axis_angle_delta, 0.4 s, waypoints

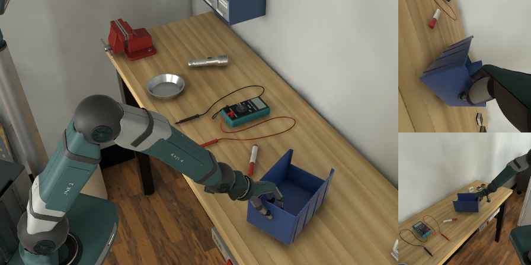R 532 318 109, 40 -17 -90, 44 90 3, 0, tips 14 43 124, 21 53 125, 3 57 123. Camera 672 -516 1196, -27 68 -68, 94 33 -5

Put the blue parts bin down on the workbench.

position: -0.5 -1.6 -2.3; rotation: 0.04 0.04 -1.00 1.0; thumb: 1.3 3.4 -2.0; index: -0.3 -2.6 -1.5; middle: 0.1 -1.0 -0.5
